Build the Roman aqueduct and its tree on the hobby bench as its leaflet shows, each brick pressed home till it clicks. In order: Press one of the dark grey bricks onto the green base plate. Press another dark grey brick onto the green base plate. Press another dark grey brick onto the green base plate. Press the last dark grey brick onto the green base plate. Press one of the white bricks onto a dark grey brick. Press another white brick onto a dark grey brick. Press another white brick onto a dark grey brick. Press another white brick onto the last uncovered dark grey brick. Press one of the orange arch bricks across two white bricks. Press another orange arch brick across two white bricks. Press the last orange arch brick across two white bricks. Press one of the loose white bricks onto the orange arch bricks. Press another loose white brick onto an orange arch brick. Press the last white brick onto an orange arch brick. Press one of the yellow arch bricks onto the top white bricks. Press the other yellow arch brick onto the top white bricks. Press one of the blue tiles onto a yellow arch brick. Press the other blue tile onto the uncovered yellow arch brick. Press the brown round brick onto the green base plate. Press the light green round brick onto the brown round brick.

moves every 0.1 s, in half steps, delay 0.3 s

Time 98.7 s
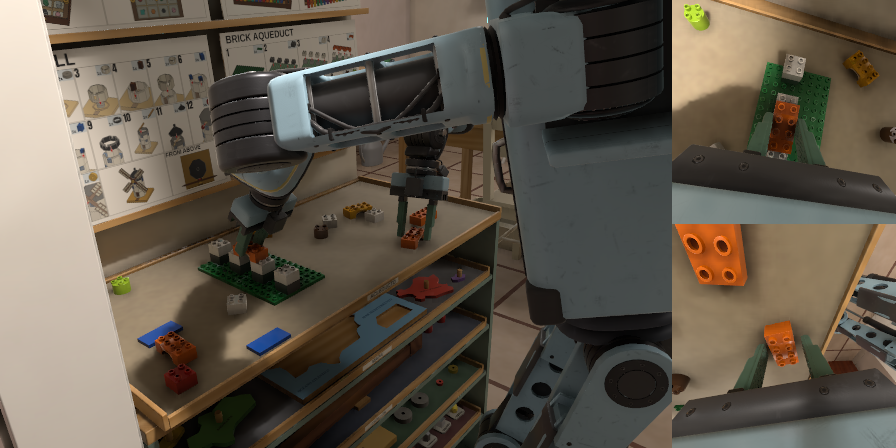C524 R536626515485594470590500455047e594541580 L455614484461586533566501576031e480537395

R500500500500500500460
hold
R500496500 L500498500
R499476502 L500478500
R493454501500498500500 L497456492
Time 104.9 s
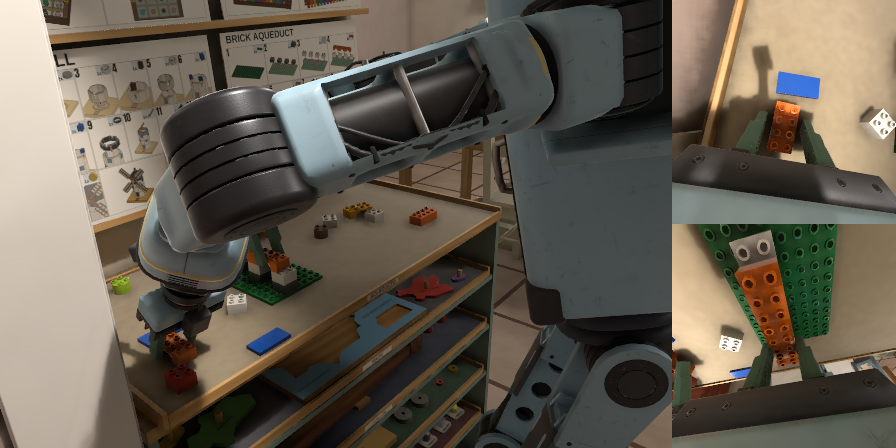C524 R467614473526594478567499575031e518549525 L434625424463587533568500573047e483535348

L500500500500500500469
R502498501 L501498498
R502476501 L505478498e499480493
R505454509 L509454504
R524452535502500501500 L512442532
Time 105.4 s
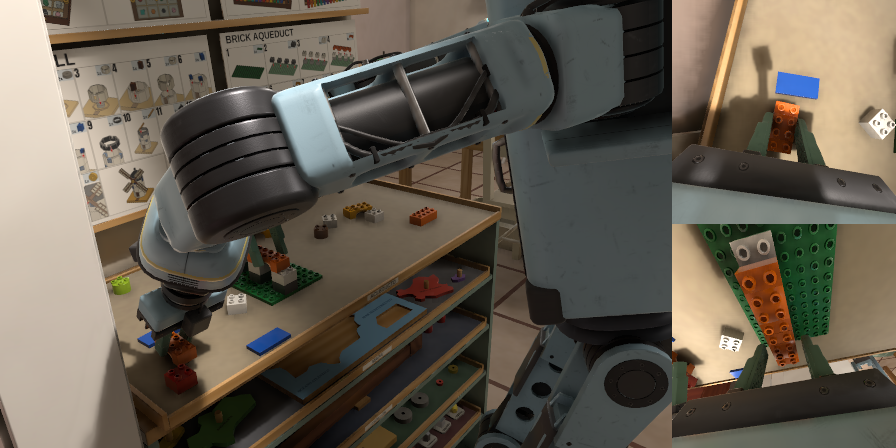C524 R467614473526594478567500575047e518549525 L434625424463587533568500573031e483535348

R543466564503502503500 L515446562
R553486582506502507500 L514456585
R556502585507502508500 L509470595500498500500e478490571
R558514584510502507500 L506480597e479494583
R556514583509502509500 L506482597e486500584
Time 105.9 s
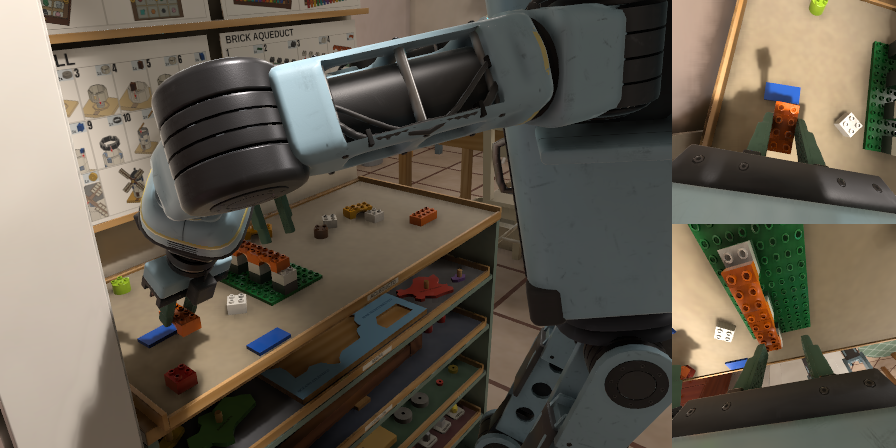C524 R472605480524595479567499574047e522545536 L437614430463587534568500573031e481529350

R556514585509502509500 L507482596e490502584
R557516588509504509500 L508482598e495502588
R557518586507504508500 L507484600500498500500e500504590
R556514585509502509500 L507484600e507504591
R555514582509502509500 L508490598e513508592
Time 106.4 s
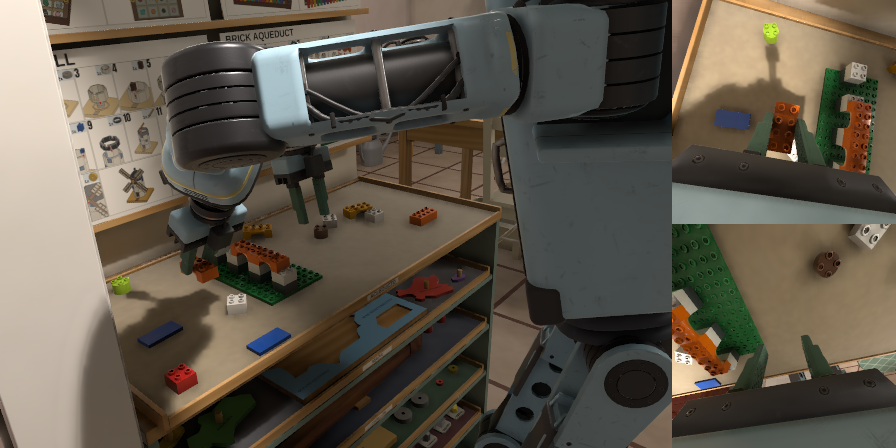C524 R488607504515598487569499573047e539544559 L439607457463587533567500574031e477527371

R556514583509502509500 L507494596e519512592
R556516585509502509500 L506510587e524522586
R556516583507504508500 L505526571e527530576
R553514577506504507500 L502534543
R545510569505502504500 L500530515
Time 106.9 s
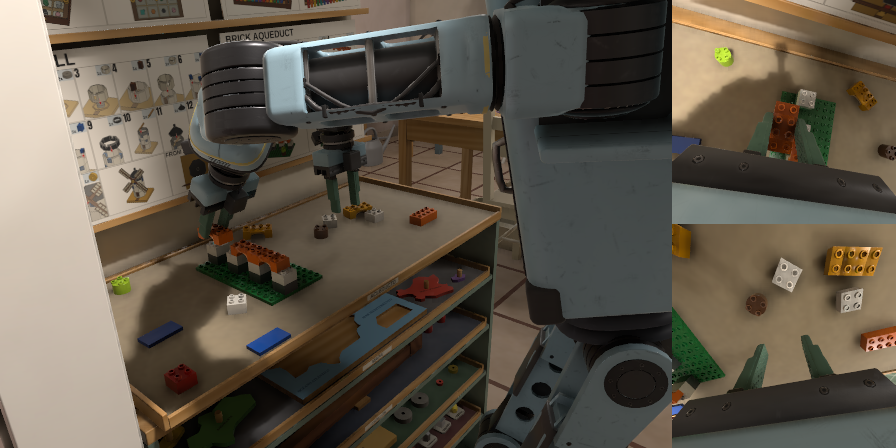C524 R503611528506600495571500571047e561540574 L440604485463587533566500575031e479529397

R536508552504500502500 L499520502
R524506533
R512504517
R504502506
hold
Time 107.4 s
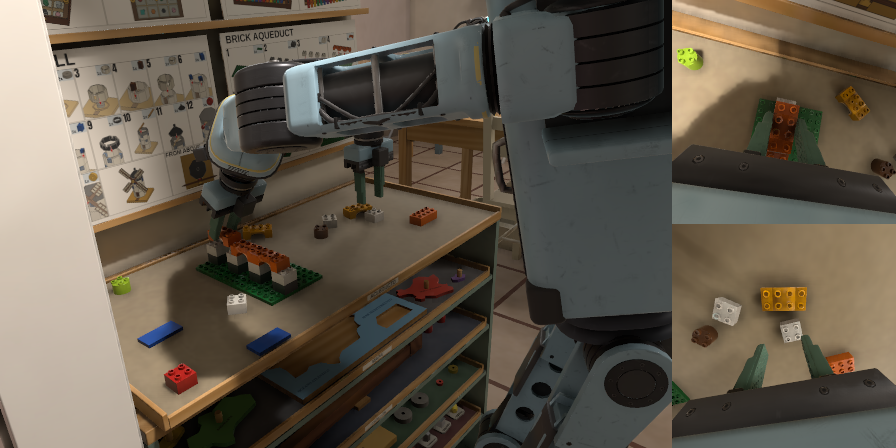C524 R516615547500600500572500569047e581536581 L441611495463587533567500575031e484536409

hold
L499506497503498495500
L500510496505496489500
L500512496502498490500
L501512498
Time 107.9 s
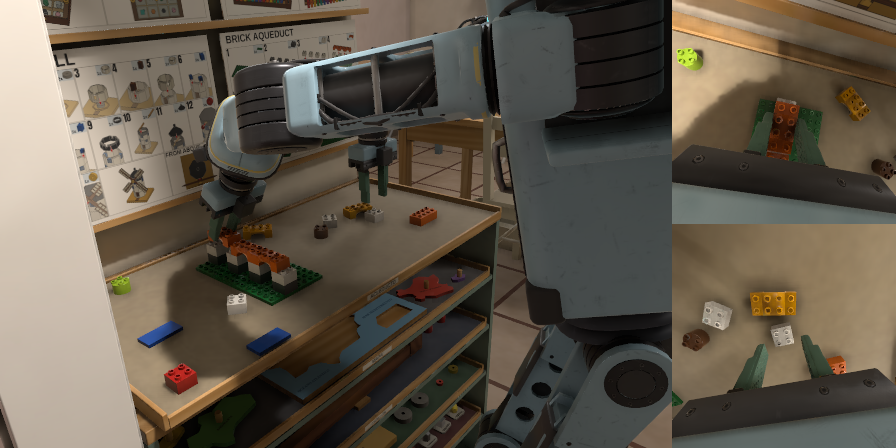C524 R518615550500600500572500569047e584535581 L441611495463587533566500575031e484536409

L506508496
L510506493
L510506498
L509504504498500499500
L510506507496500505500
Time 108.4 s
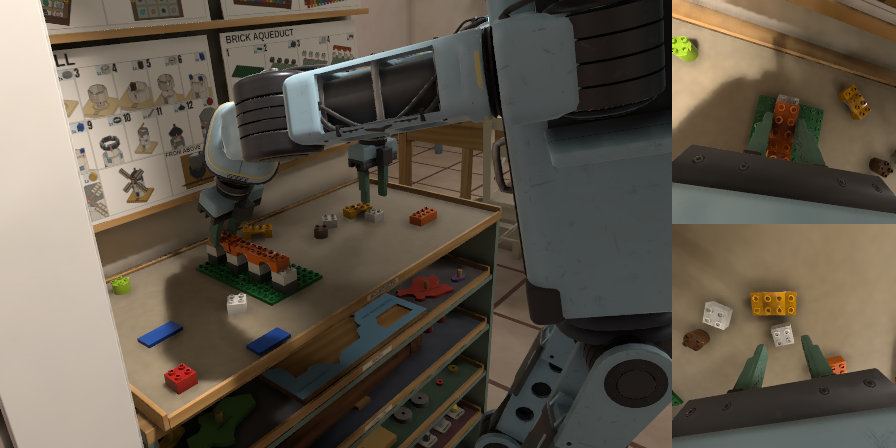C524 R518615550500600500572500569047e583535581 L441613494467588534565495576031e484538408

L508510506496500509500
L507518503497500507500
L505528503
L504526502
hold
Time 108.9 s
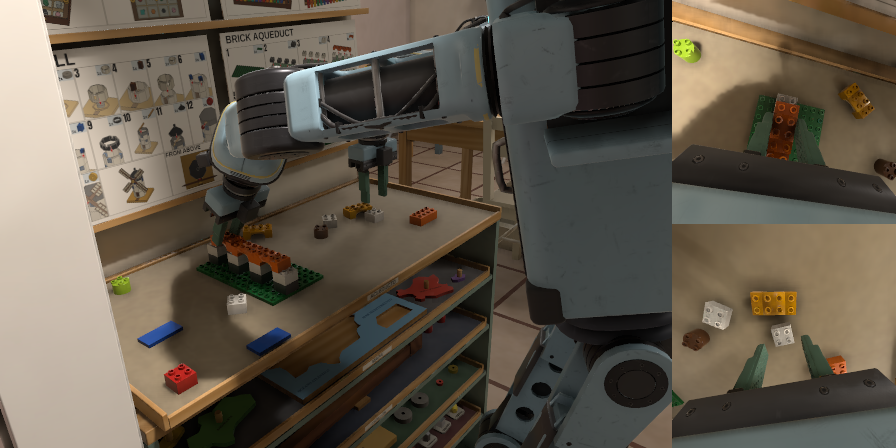C524 R518615550500600500572500569047e583535581 L442613494462587532565501576031e484537408

hold
hold
R495526502 L502512501
R495550502 L500502500500500500500e497494501
R497550503502502501500 Le497492501
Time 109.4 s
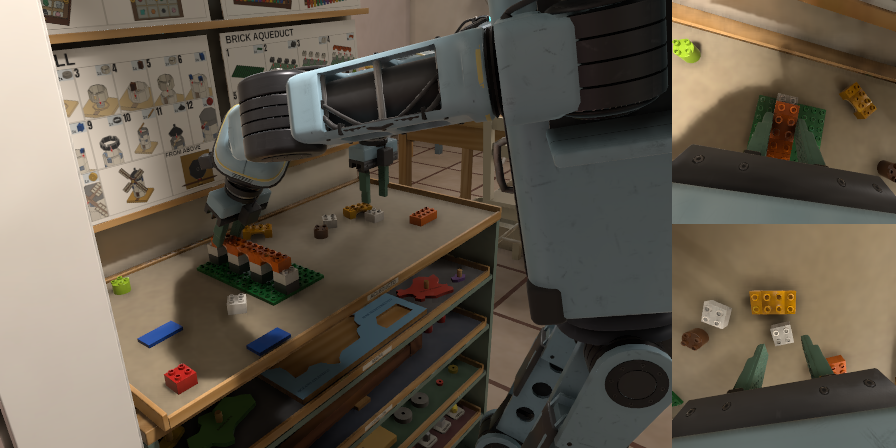C524 R518615549500600500572500569047e583535581 L442614495461586532565501576031e485538409

R497534501 L499500502
R501520498
hold
hold
R500502500500500500460 L501500498500500500516
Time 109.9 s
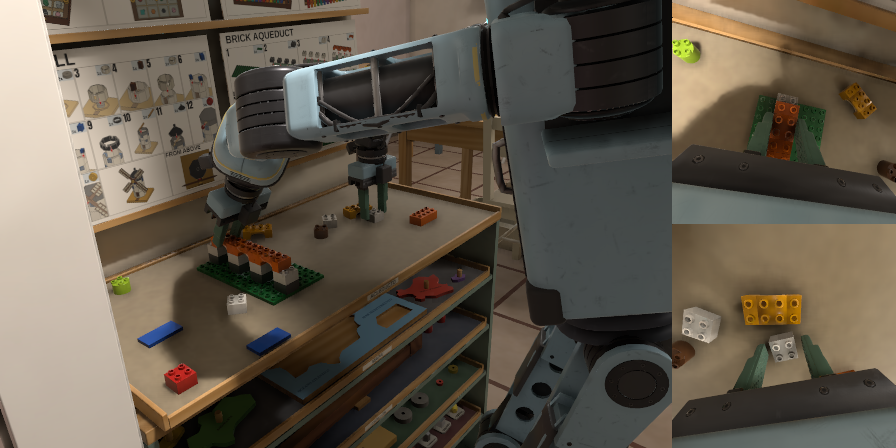C524 R517626550500600501573500569047e581539580 L442614495461586532565501576031e484537409

R500502500500500500460
R500500500500500500460
R500500500500500500469 L500502500
R500496500 L500498500
R498476499 L501476498
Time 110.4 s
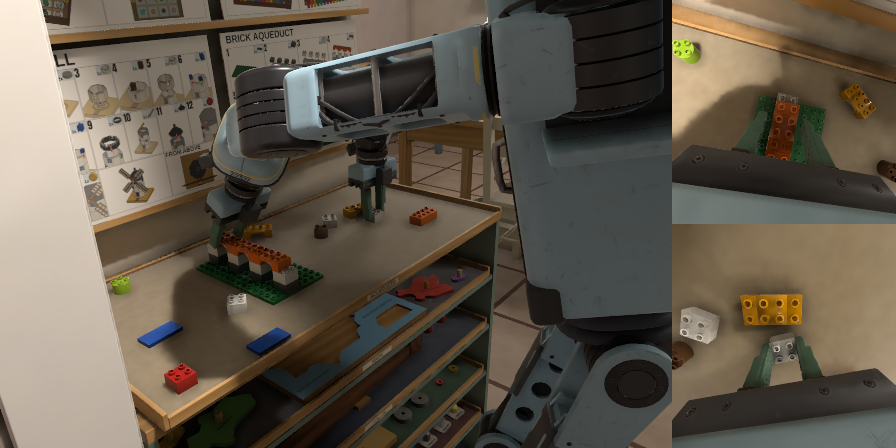C524 R517626549499600501573500569031e581539580 L442614495461586533565501576047e484537409

R491454491 L501450489500502500500
R472444470498498499500 L502444457500508500500
R452446447 L505456421499516497500e466456405
R439458432501498498500 L506474401499522497500e470462387
R430472426e415510474 L507488393499526497500e481474383
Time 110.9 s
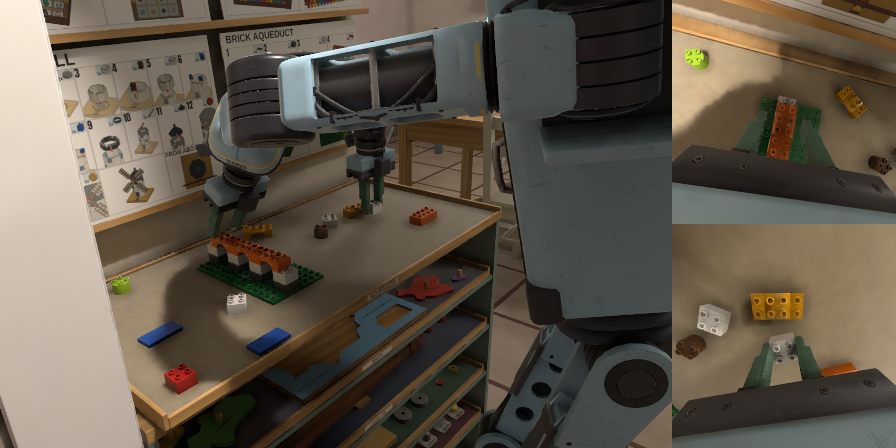C524 R516619548499600501573500569031e581538580 L442606493461586533567501575047e482533406

R430482426500496500500 L507496393499528497500e492482384
R430484428 L508496396501526498500e501484388
R430490426500496500500 L508502400501524498500e508488396
R430488426 L506500410500520500500e513490409
R430488426500498500500 L504498429500512500500e514492432
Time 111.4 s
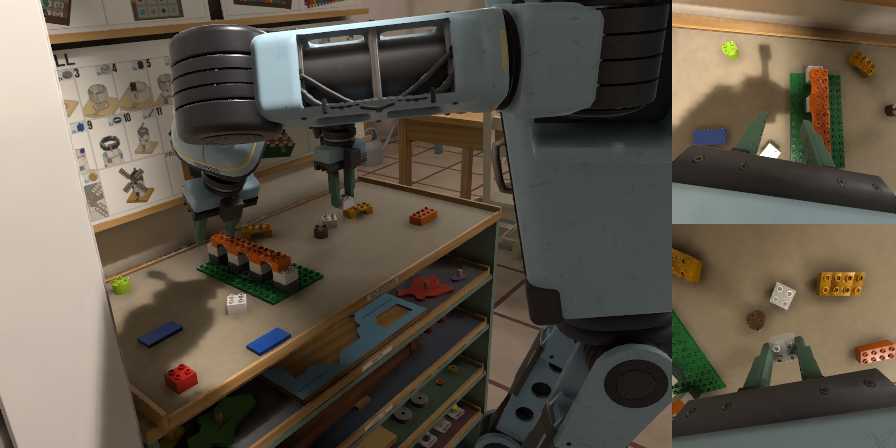C524 R498610529500600500571500571031e562540575 L444601465471587540581501558047e476524377

R430488426499496502500 L504500453500506500500e509494456
R430486428 L501500478
R431488429500498500500
R429486425500498500500
R431490424500496500500 L500500500
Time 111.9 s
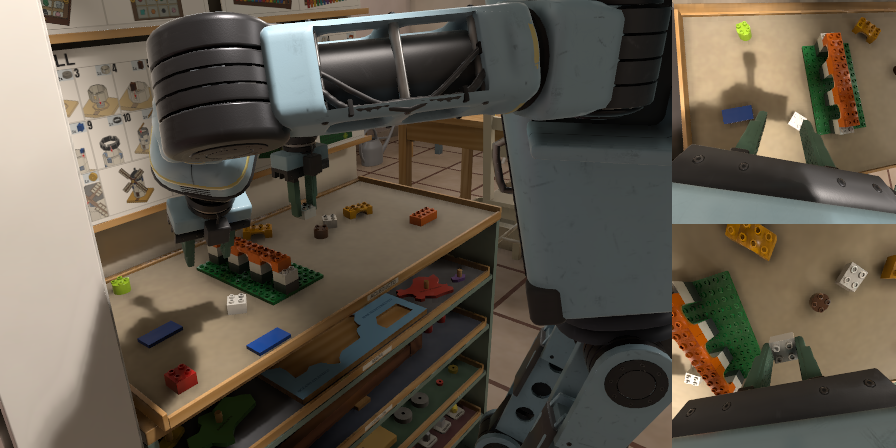C524 R479606508500600500568500573031e539542560 L446600446476586544588500547047e479522355

R435496431 L501502498
R442500440
R461512460
R482522481
R494518495
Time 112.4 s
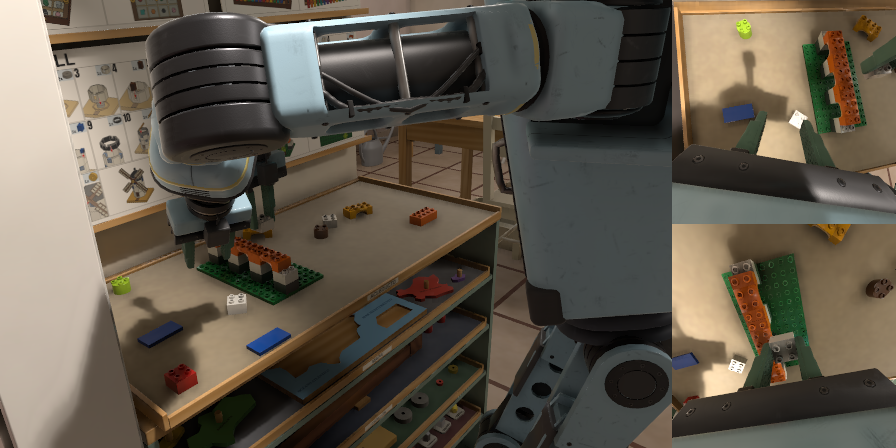C524 R460604488501600500567499574031e521542538 L446600446476587544588500548047e479522355

R498506499
hold
hold
hold
hold
hold
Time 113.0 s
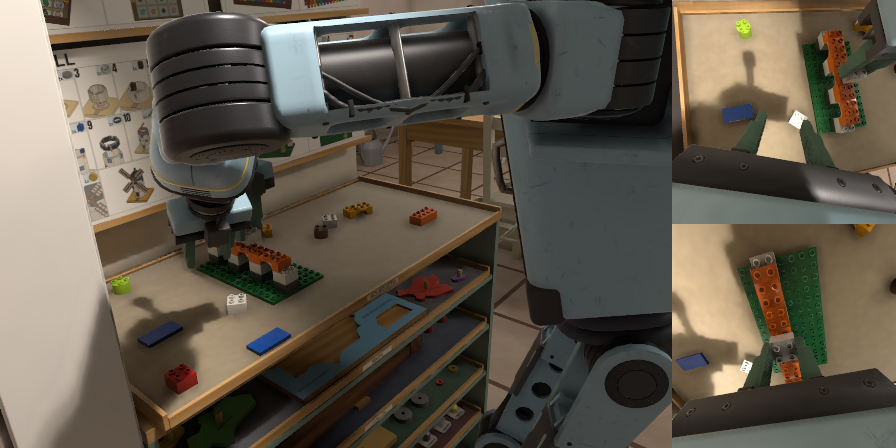C524 R456607484500600500567500574031e518543530 L446600446476587544588500548047e479522354

R501500503
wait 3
R499504497499498511500
R499510497499498517500
R501512498499498513500
R500512500
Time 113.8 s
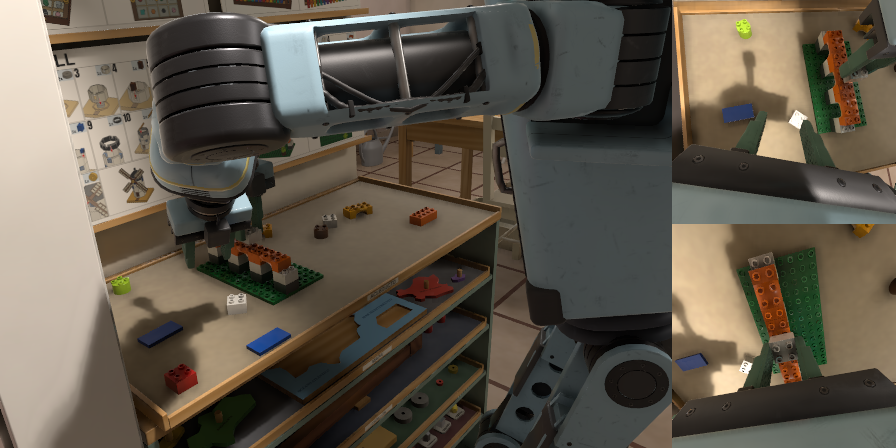C524 R456607485500600500567500574031e518543530 L446601446476587544588500548047e479522354

R496508505
R492504507
R490504502
R491504496501500498500
R494504495502500492500
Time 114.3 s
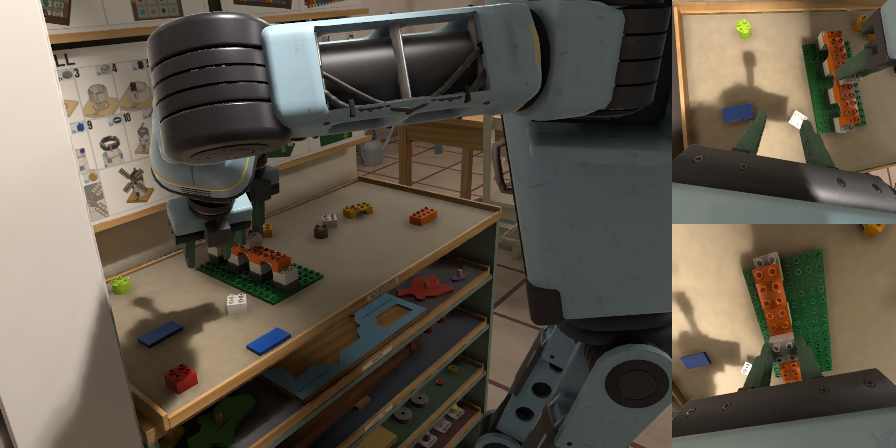C524 R456609484491600499566506575031e520545533 L446600446476587544588500548047e479522354

R498506495500500485500
R498516495
R499524497500500496500
R499522497
R501522498
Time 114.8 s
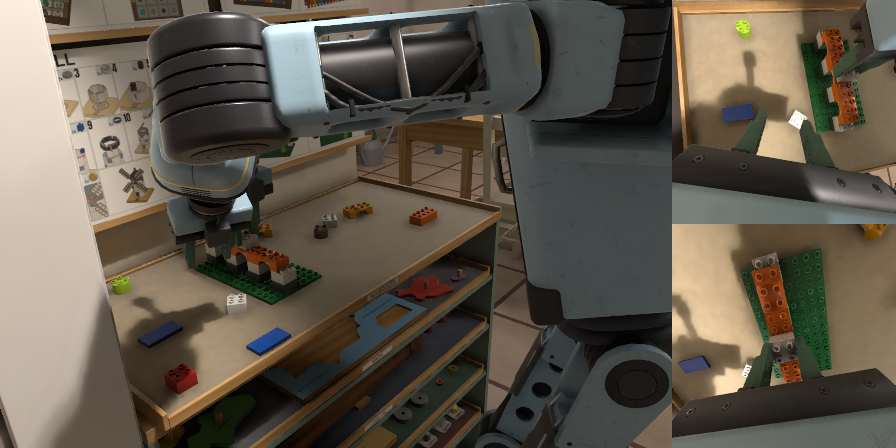C524 R454609484498600500566501575031e518544529 L446600446476587544588500548047e479522355

hold
hold
R501510498
R500502500500500500516
R500500500
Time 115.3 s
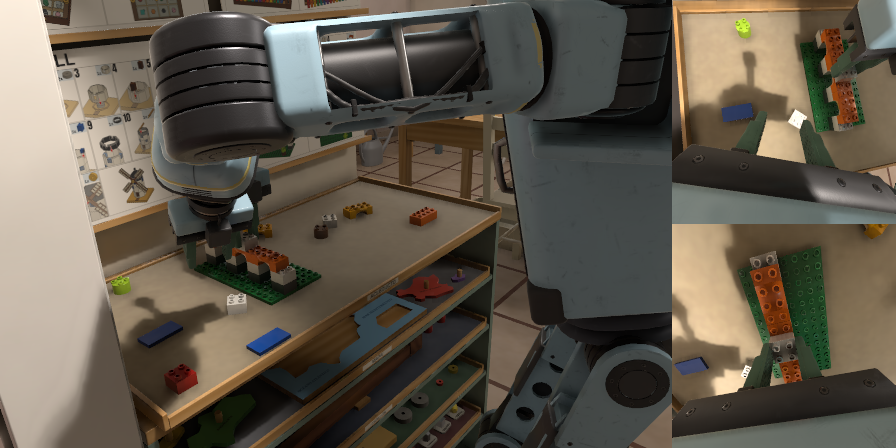C524 R454610484499600501566500575031e517544527 L447601446476587544588500548047e479522355

hold
hold
R500494500
R502474501
R505454509
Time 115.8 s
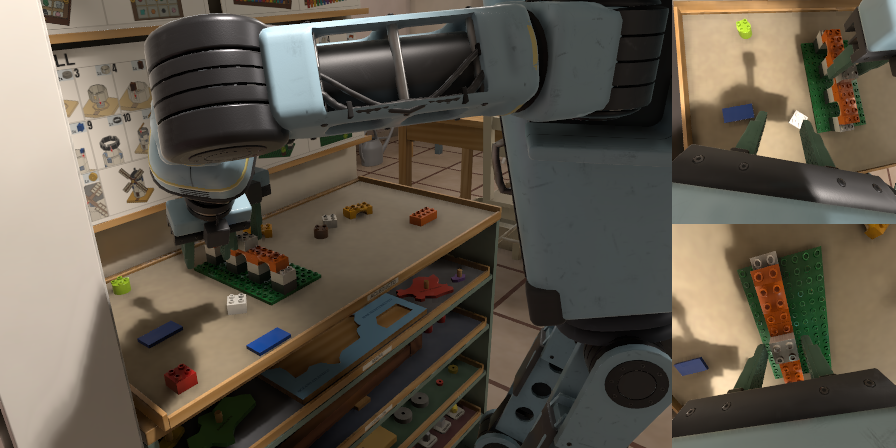C524 R454610484499600501566500575047e517544528 L446600446476587544588500548047e479522354

R524458538502510501500
R545476569504520500500
R554498584506528501500
R554514584508532502500
R555524582508534502500
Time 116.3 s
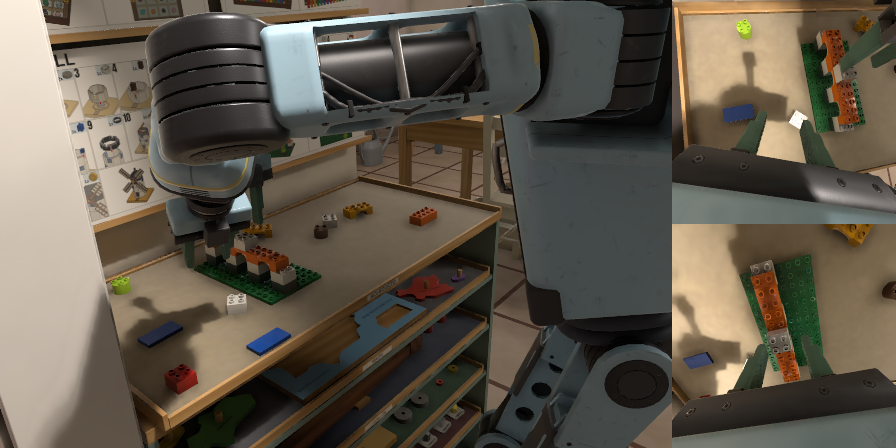C524 R457602488499600501568500573047e519541534 L446600446476586544588500548047e479522354

R554526580507536503500
R554526580507536503500
R555526582507536503500
R555526582507534503500
R553524582507534503500
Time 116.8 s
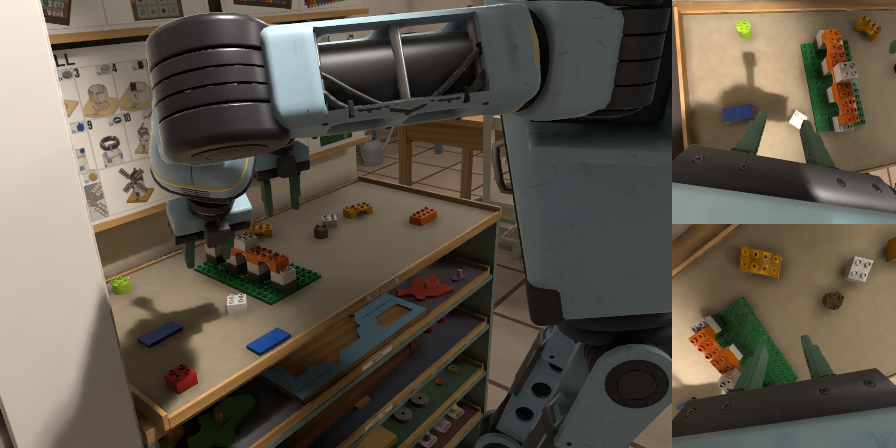C524 R471605511497600509587498549047e532542554 L446601446476586544588500548047e479522354

R550524578507530503500
R544522571506524505500
R535518553503514503500
R524512535
R512506517
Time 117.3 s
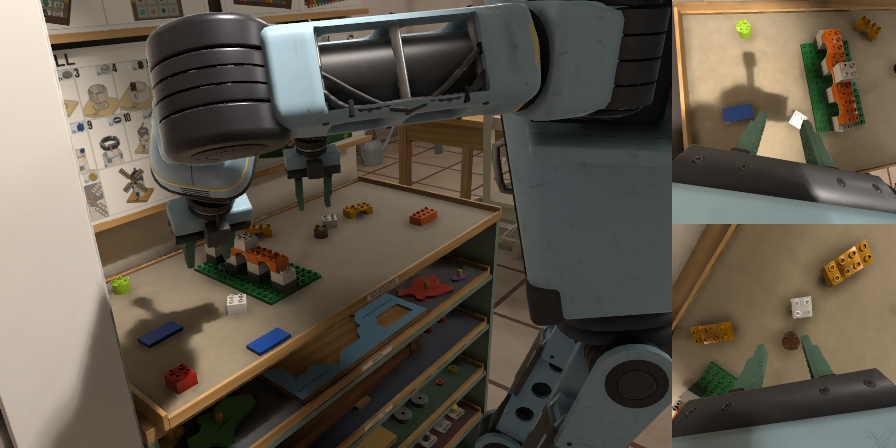C524 R486612533497599516598500518047e549543568 L446600446476586544588500548047e479522354

hold
R500500500
hold
R499504502
R501526507501502498500
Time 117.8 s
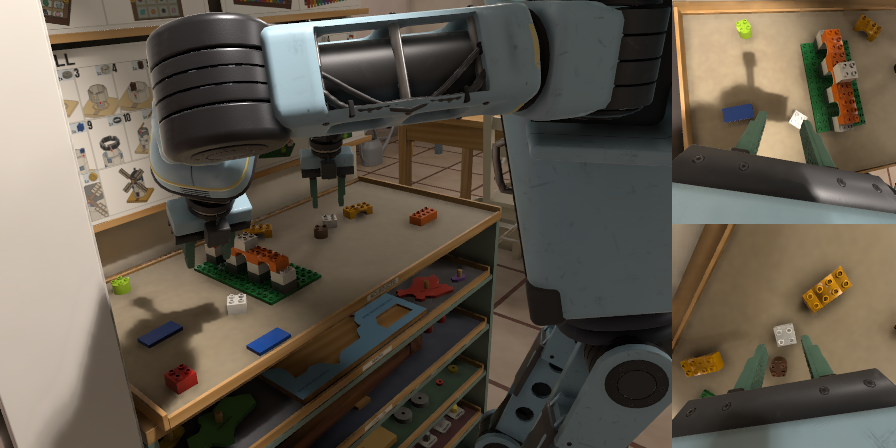C524 R491615542497598517599501512047e557543572 L446601446476587544588500548047e479522354

R504548511
R502550510
R500538509
R498520504
hold
R500500500
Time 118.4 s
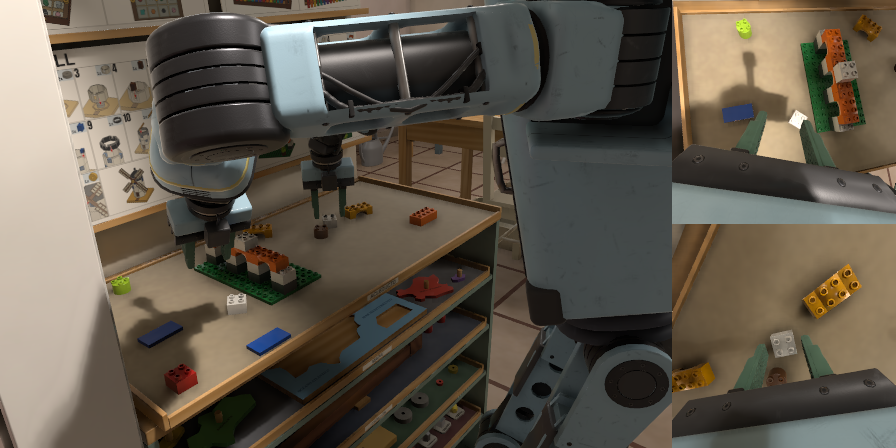C524 R492623544498598518599500511047e557546571 L446601446476587544588500548047e479522354

R500500500500500500460
R500500500500500500460
R500500500500500500460
hold
R501496498
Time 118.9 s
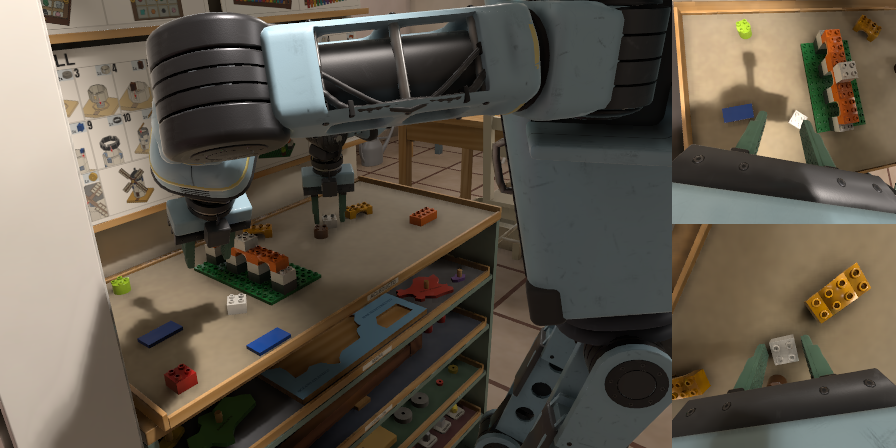C524 R492626544498598518599500511041e557547570 L446600446476587544588500548047e479522354

R496474494
R489450486500498500500
R471442467501488498500
R450444446499476497500
R433456434498470499500
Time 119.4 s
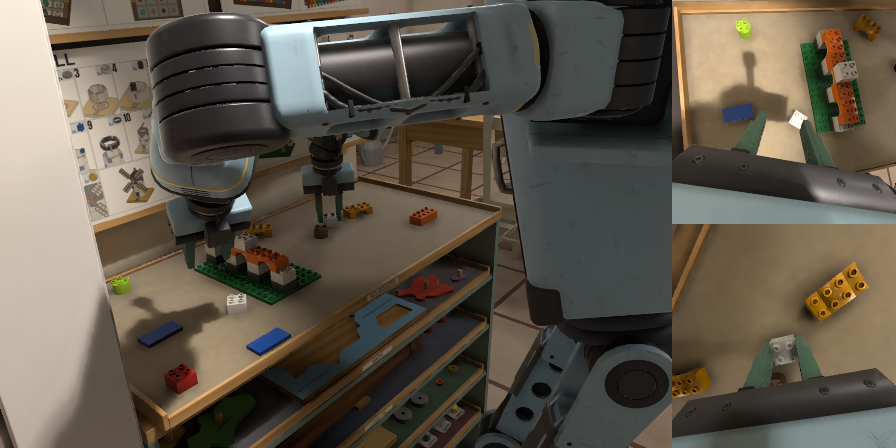C524 R491623544498598518599500511031e556546571 L446601446476587544588500548047e479522354

R427468429498466499500
R425478428500464500500
R423480427499464502500
R425482428499466502500
R425482428499466502500
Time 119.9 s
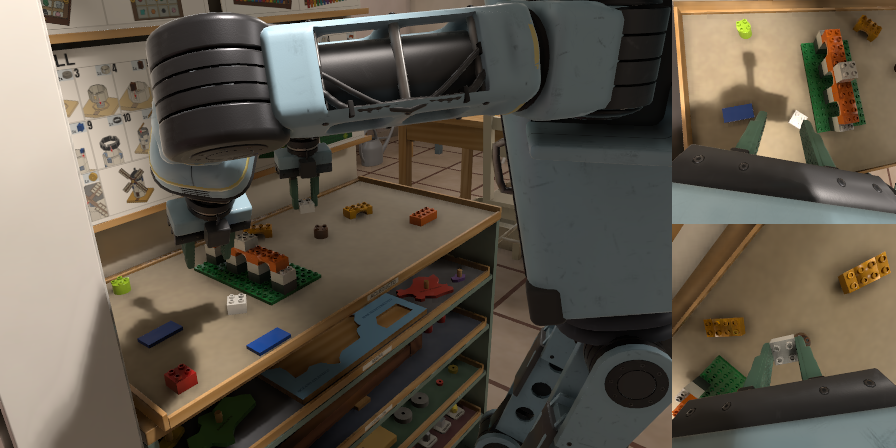C524 R477610529495599516594499533031e543543563 L446601446476587544588500548047e479522355

R424484426499464502500
R423484427501466503500
R428488432501472503500
R438496438501480503500
R457510458501488503500
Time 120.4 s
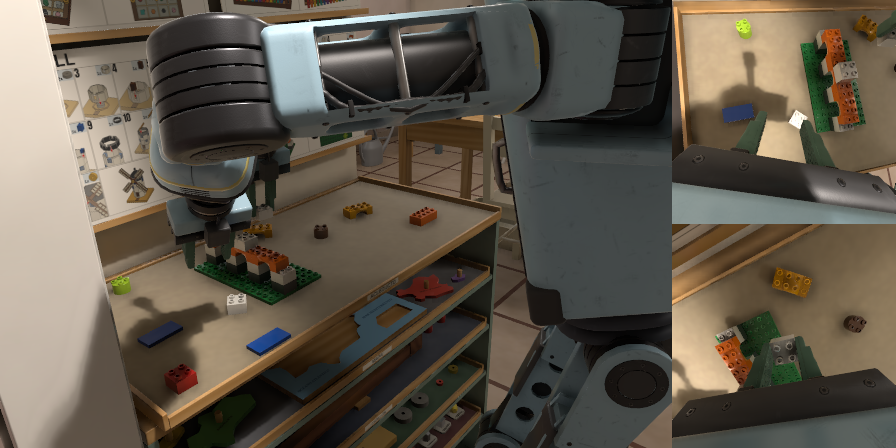C524 R456605509490599513578500563031e525541545 L446601446476587544588500548047e479522355

R479520479
R492516494
hold
hold
hold
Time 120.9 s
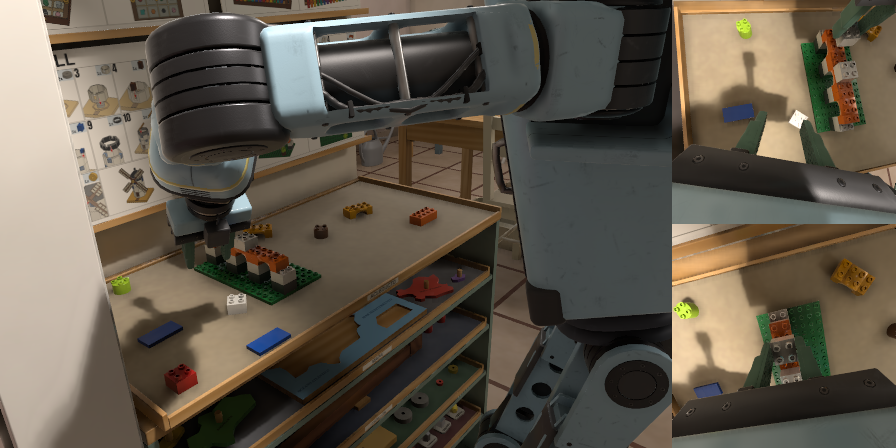C524 R442605495486598512566500575031e516541527 L446601446476587544588500548047e479522355

R494506504500500491500
R490508507501500483500
R493508501501500487500
R498506499
R502508501
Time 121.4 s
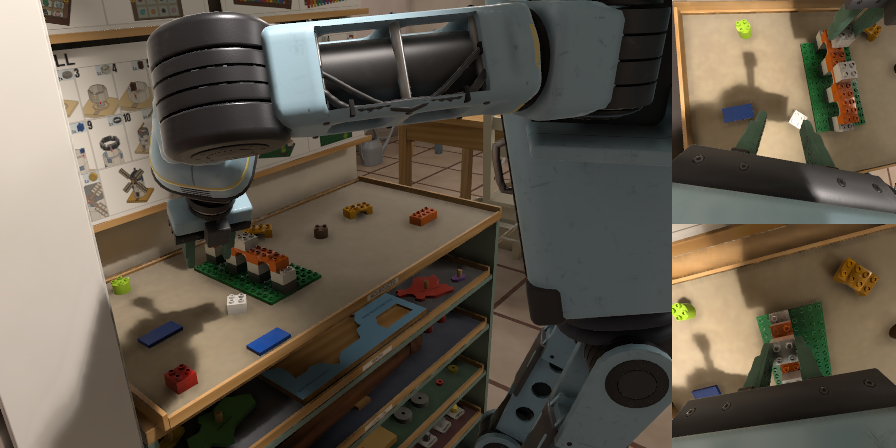C524 R441607496491599512566497575031e515541524 L446600446476587544588500548047e479522354

R501510503
R503508497
R507506494
R510506498
R509506504
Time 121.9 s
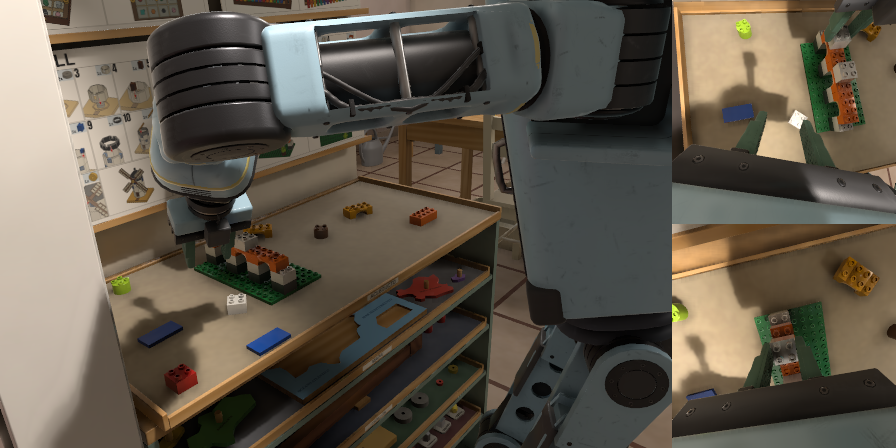C524 R441608496494599512566495575031e514541519 L446600446476587544588500548047e479522354

R506506505499500506500
R505508504498500514500
R505518504499500511500
R505526504
R505526504501500498500
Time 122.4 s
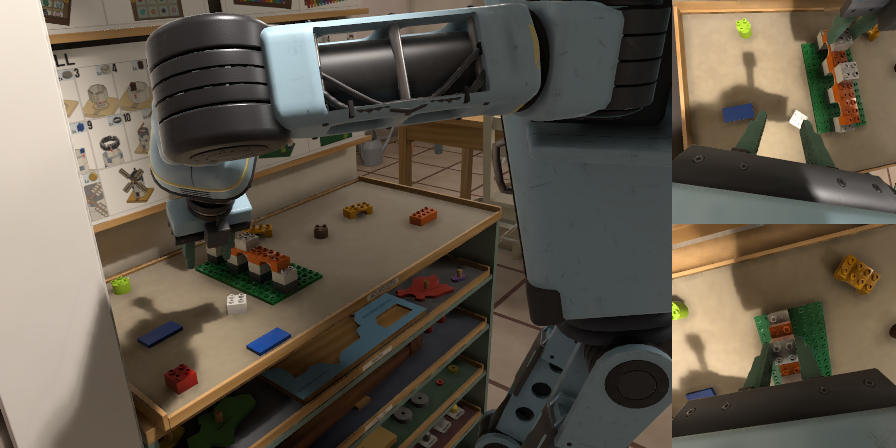C524 R442609495489599512566498575031e515542523 L446601446476587544588500548047e479522354

R505524504
hold
hold
R503514503
R502504501500500500516
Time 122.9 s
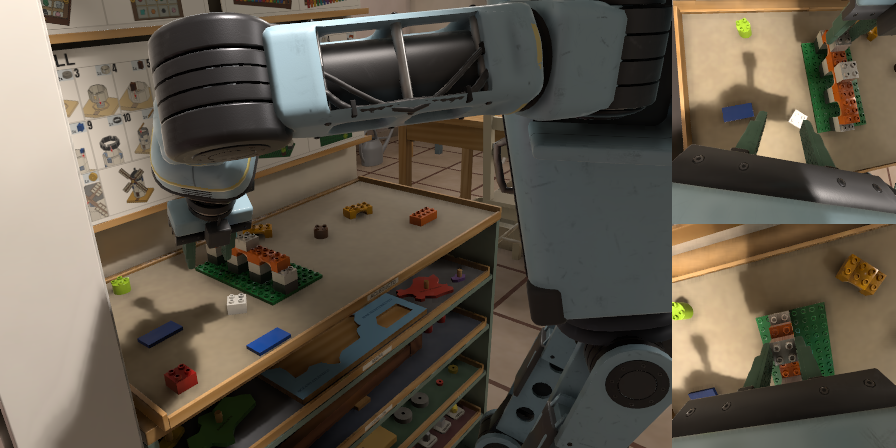C524 R442610495486598511566501575031e516543526 L446601446476587544588500548047e479522355

R502502501
hold
hold
R500494500 L500502500498500499500
R499476502 L504512506490504498500
R505454509498502499500 L508522512482510496500
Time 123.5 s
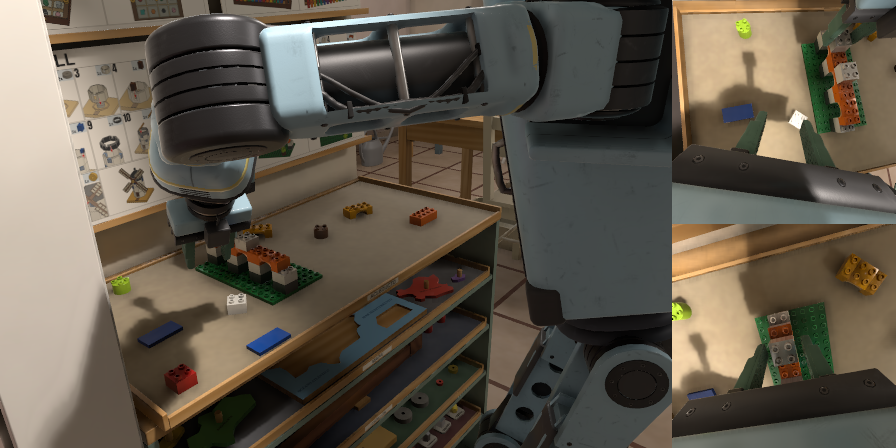C524 R442610496486598511566501575047e516543527 L446601446476587544588500548047e479522354

R531456532497504497500 L511524514478514496500
R557472557494504495532 L512526512474516495500
R569492571488506492500 L512524512473516492500
R572508573484510488500 L510522511473516492500
R574520574482512487500 L510524511473518492500
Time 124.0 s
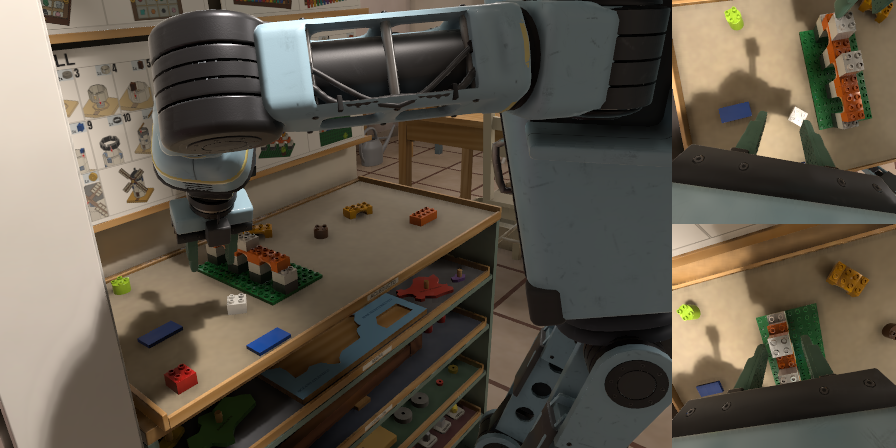C524 R445602498487599511567501574047e518539533 L447604448481592535591503542047e478521362

R572522573484512488500 L510524511474518490500
R572520573484512486500 L510522511474518490500
R573520571484510486500 L510520511476516489500
R573520571484510486500 L512520512484512492500
R573520571485510484500 L511522514491508496500
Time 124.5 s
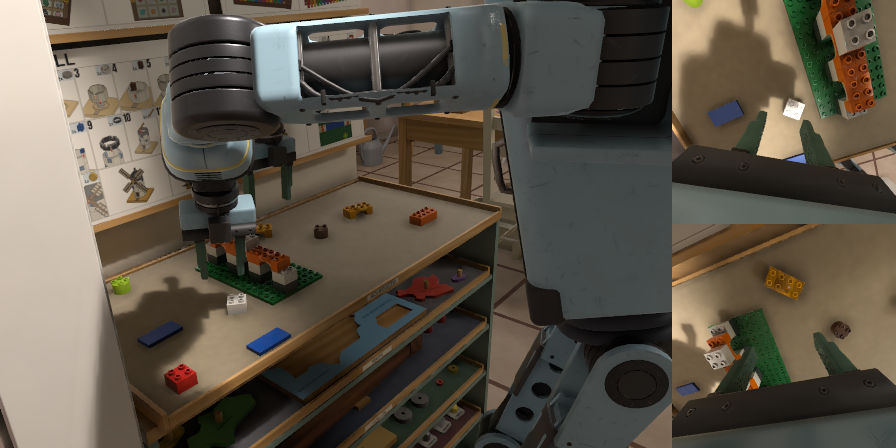C524 R464604518496600498574505568079e534541556 L450610451493599513597504525047e476523378

R570520572485512484500 L505514509495504497500
R571520570487512485500
R573520571487510485500
R571520570486510487500
R565518569488508488500
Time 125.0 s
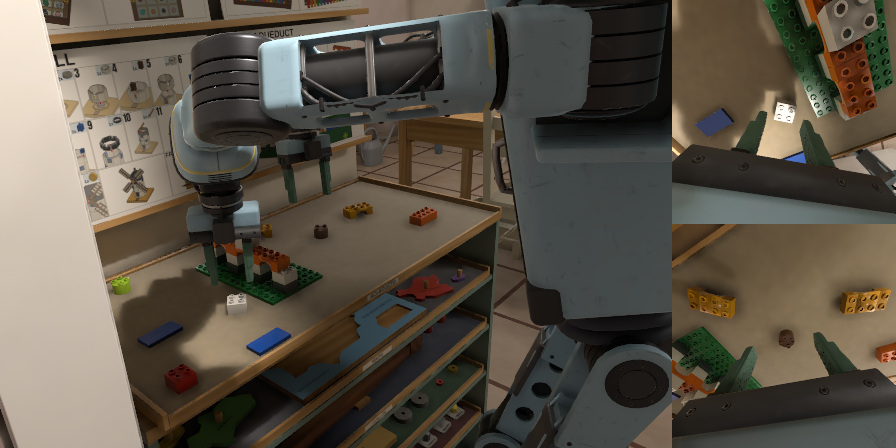C524 R484609538508598483581504559079e553542570 L453615454500600499599500514047e477527390

R557516562493506490500
R544512547
R530508531498502499500
R515504516
R505502504
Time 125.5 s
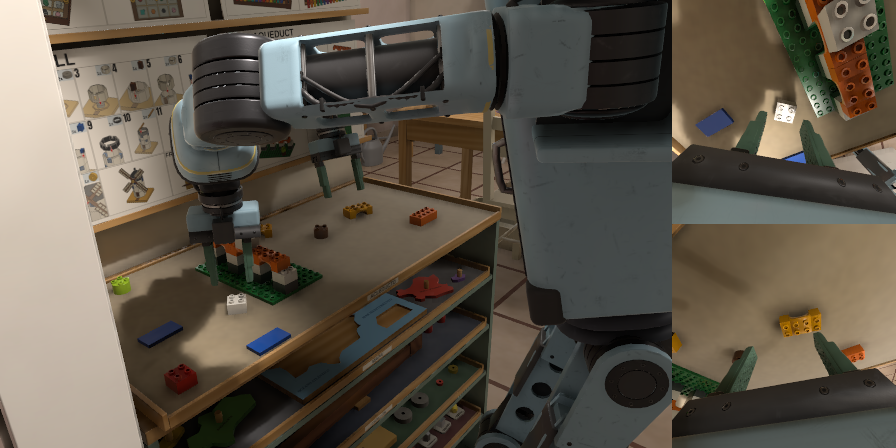C524 R503614557517594472586500552079e568542576 L453615454500600499599500514047e477527390

hold
hold
L503528499500498500500e503510508
L504554500
L504554502
L500540500
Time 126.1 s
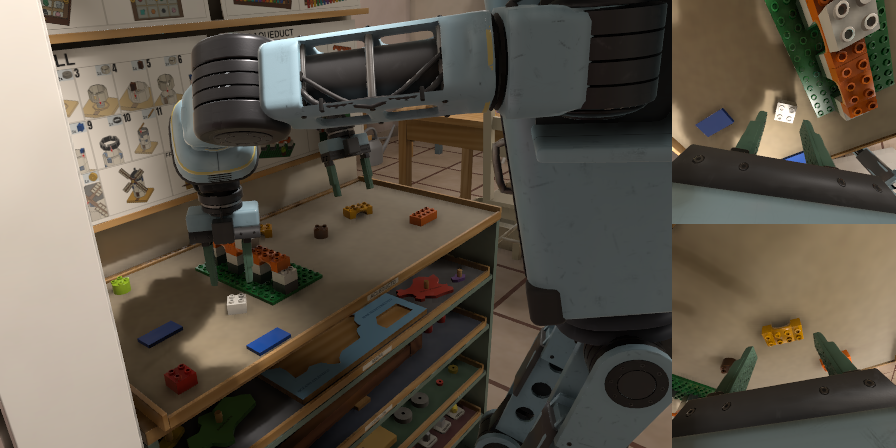C524 R507615562517594471586500551079e571541578 L453615454500600499599500515047e477527390

L500522500
hold
hold
L500500500500500500460
L500500500500500500460
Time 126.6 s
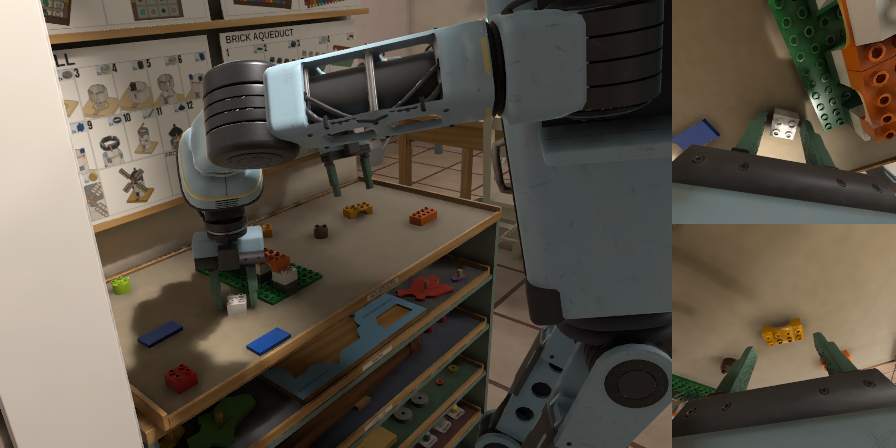C524 R507615562517594471586500551079e571541578 L454627454500600499599500515047e479534392

L500500500500500500463
hold
L500496500
L500474500500498500500
L503454503500494500500
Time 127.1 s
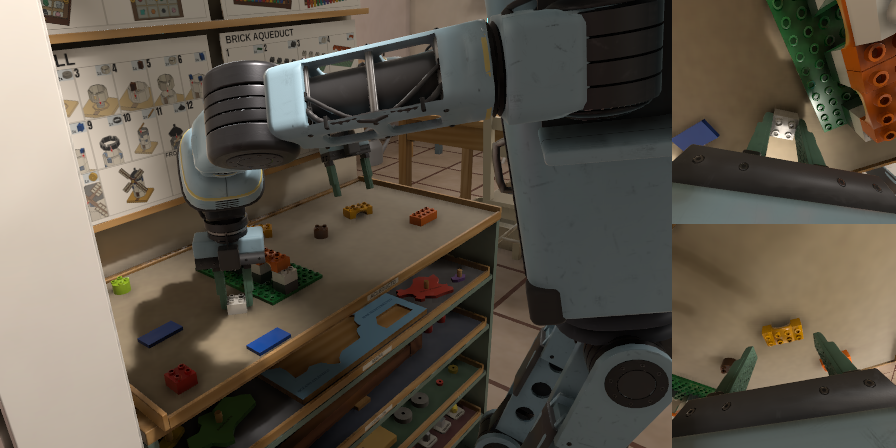C524 R507615562517594471586500551079e571541578 L454627454500600499599500515031e479534392

L507448510500484500500e496462498
L513454515500472500500
L517460521500466500500
L520468524500464500500
L520468529500464500500
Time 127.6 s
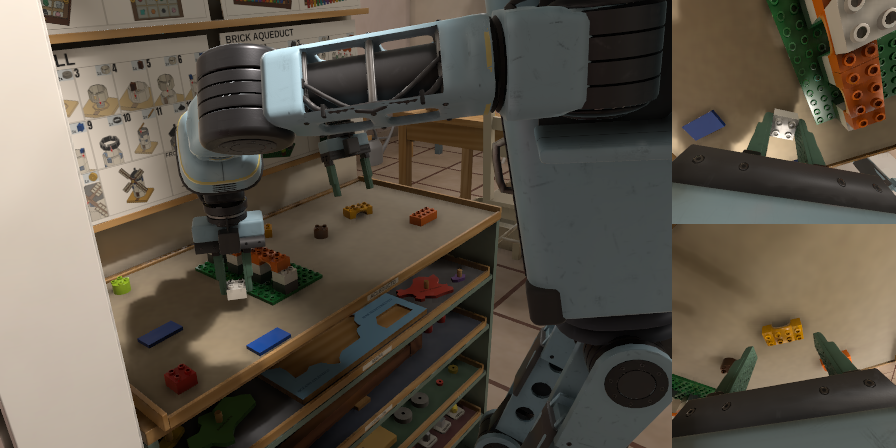C524 R507615562517594471586500551079e571541578 L454619455500600499598500521031e478529391

L523472532500464500500
L524476533500464500500e505482527
L526480534500466500500e505482527
L530482536501466498500e506486529
L529486538501468498500
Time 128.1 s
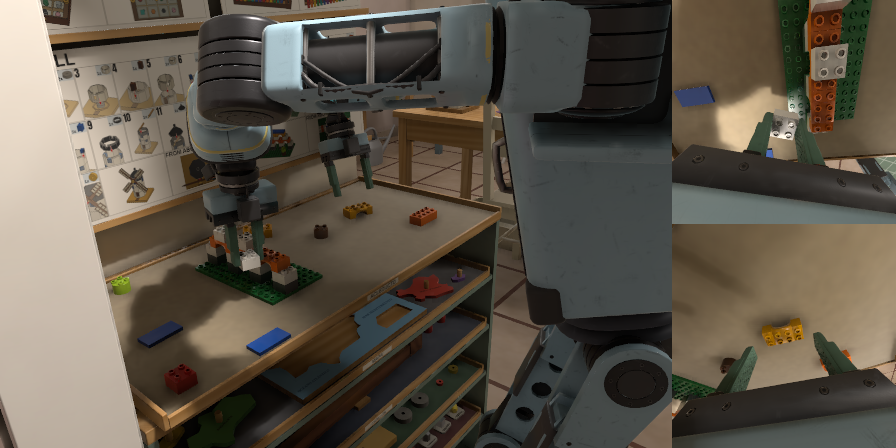C524 R507615562517594471586500551079e571541577 L459609463499600499585501553031e478523395

L520498529500480500500
L514516517500492500500
L506516507
hold
L500500500
